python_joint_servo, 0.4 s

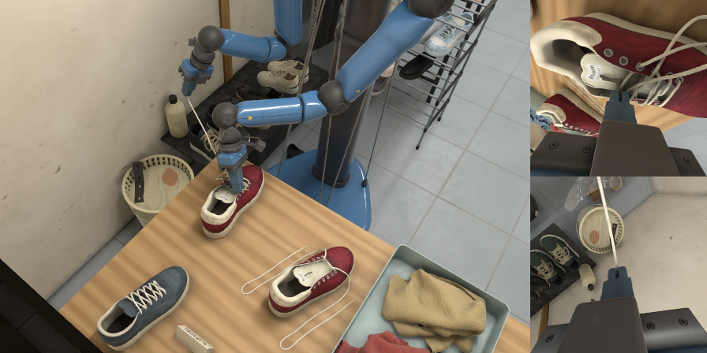R joints 24 -13 136 -11 -100 -93, 357 -387 979, 26 -33 -91, 86 -36 37, 2. L joints -42 29 69 -29 -98 -40, 542 -54 914, 31 37 -88, -92 -13 -37, 2. Torso joints 739. Base. Camera 1162 424 2039, -50 -31 -81, -55 84 2
right.servo_j([0.422, -0.231, 2.373, -0.198, -1.750, -1.631])
right.gripper.move(0.002)
left.servo_j([-0.729, 0.506, 1.199, -0.504, -1.706, -0.705])
left.gripper.move(0.002)
torso.move(0.739)
base.move(0.000, 0.000, 0.000)

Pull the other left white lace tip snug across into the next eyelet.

right.servo_j([0.422, -0.230, 2.371, -0.198, -1.750, -1.632])
right.gripper.move(0.000)
left.servo_j([-0.723, 0.472, 1.288, -0.509, -1.753, -0.739])
left.gripper.move(0.000)
